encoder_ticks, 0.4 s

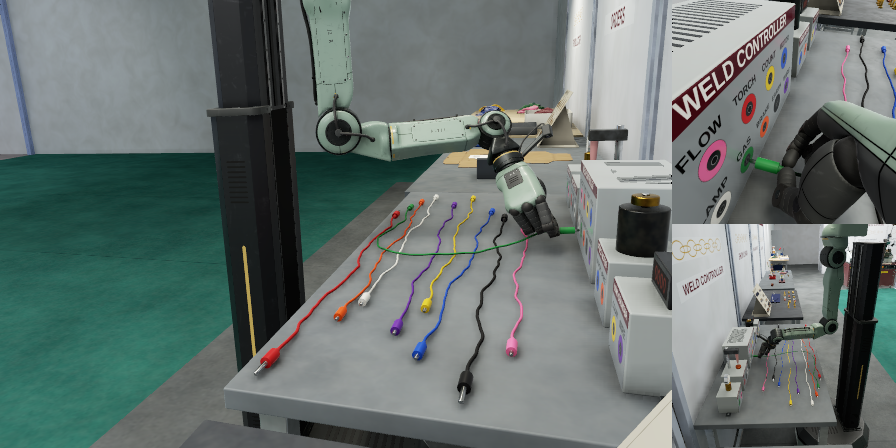R joints -11 -6 99 -37 -78 122, 538 -38 31, 52 8 -85, -9 -98 -15, 0, tips 22 53 128, 24 73 130, 8 54 76, -14 52 67. Torso joints 765. Base. Camera 362 -1217 364, -23 94 -25, 97 23 -5
1919,1984,3178,1629,1155,3431,0,22,53,128,24,73,130,8,54,76,-14,52,67,765,0,0,2048

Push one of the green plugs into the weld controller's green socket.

1926,1996,3160,1628,1172,3432,0,23,57,125,25,68,128,8,54,76,-14,52,67,765,0,0,2048
